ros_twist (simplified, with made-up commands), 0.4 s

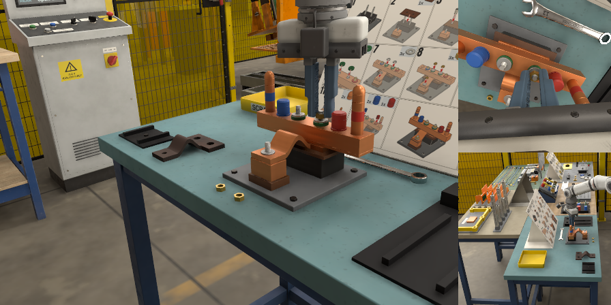R 622 -355 954, 0 -1 -100, 59 -81 0, 12. Base. Camera 253 -817 1120, 40 84 -36, 89 -45 -6

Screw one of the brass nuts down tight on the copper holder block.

twist: {linear: {x: 0.000, y: 0.000, z: 0.000}, angular: {x: -0.01, y: 0.00, z: -2.11}}
gripper: {position: 0.022}
cmd_vel: {linear: {x: 0.000, y: 0.000}, angular: {z: 0.000}}
